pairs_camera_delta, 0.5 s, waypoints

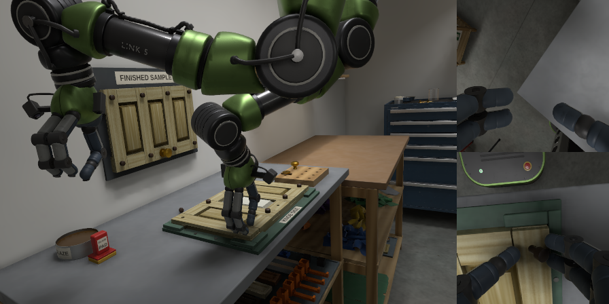R 37 155 671, 9 98 19, -55 21 -81, 26, tips 0 -22 145, 12 21 146, -12 21 147. L -231 40 464, 5 98 -19, 12 18 98, 36, tips 0 27 129, 12 -26 130, -12 -26 131. Base. Camera 320, -9 -98 -19

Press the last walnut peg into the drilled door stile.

R: position x=+4 y=-5 z=+5 grip=-1 thumb thumb_x=+0 thumb_y=+0 thumb_z=+0 index index_x=+0 index_y=+0 index_z=+1 middle middle_x=+0 middle_y=+0 middle_z=+0 | L: position x=+0 y=+0 z=+0 thumb thumb_x=+0 thumb_y=+0 thumb_z=+0 index index_x=+0 index_y=+0 index_z=+0 middle middle_x=+0 middle_y=+0 middle_z=+0 | base forward=+0 left=+0 turn_left=+0.0
